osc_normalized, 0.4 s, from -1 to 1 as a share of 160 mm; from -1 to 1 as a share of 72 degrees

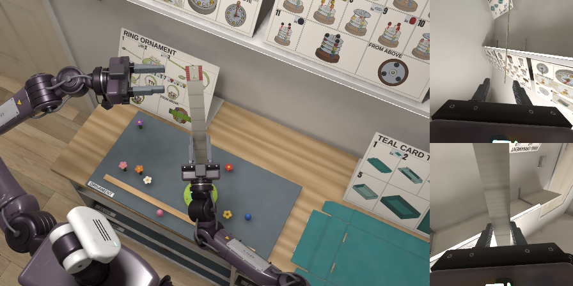R 532 -8 1196, 81 47 34, -50 87 0, 39. L 497 71 1487, 50 -87 0, 87 50 0, 50. Base. Camera -43 -370 2398, 43 23 -87, 46 -89 -1

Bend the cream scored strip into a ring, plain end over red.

[-0.001, -0.004, -0.001, 0.005, -0.004, -0.001, 0.47, 0.173, -0.318, 0.004, 0.000, 0.003, -0.002, 0.16, 0.000, 0.000, 0.000]
